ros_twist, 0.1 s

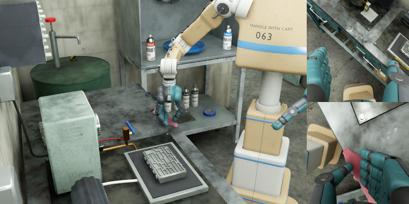R 272 -426 28, -1 1 -100, 35 -93 -1, 18, tips 0 -27 182, 43 17 183, 14 17 183, -14 17 183, -43 17 183. L 593 178 249, 53 -21 -82, -6 -98 21, 156, tips 0 97 180, 43 -93 183, 14 -93 183, -14 -93 183, -43 -93 183. Camera 1656 127 837, -82 -38 -44, -41 91 -2

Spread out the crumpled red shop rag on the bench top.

right_twist: {linear: {x: 0.083, y: -0.101, z: 0.007}, angular: {x: -0.04, y: 0.00, z: 0.13}}
right_gripper: {position: 0.010}
right_thumb: {thumb_x: 0.000, thumb_y: 0.014, thumb_z: 0.001}
right_index: {index_x: 0.000, index_y: 0.000, index_z: 0.000}
right_middle: {middle_x: 0.000, middle_y: 0.000, middle_z: 0.000}
right_ring: {ring_x: 0.000, ring_y: 0.000, ring_z: 0.000}
right_little: {little_x: 0.000, little_y: 0.000, little_z: 0.000}
left_twist: {linear: {x: -0.003, y: 0.006, z: 0.000}, angular: {x: -0.02, y: -0.01, z: 0.00}}
left_gripper: {position: 0.156}
left_thumb: {thumb_x: 0.000, thumb_y: 0.000, thumb_z: 0.000}
left_index: {index_x: 0.000, index_y: 0.000, index_z: 0.000}
left_middle: {middle_x: 0.000, middle_y: 0.000, middle_z: 0.000}
left_ring: {ring_x: 0.000, ring_y: 0.000, ring_z: 0.000}
left_little: {little_x: 0.000, little_y: 0.000, little_z: 0.000}
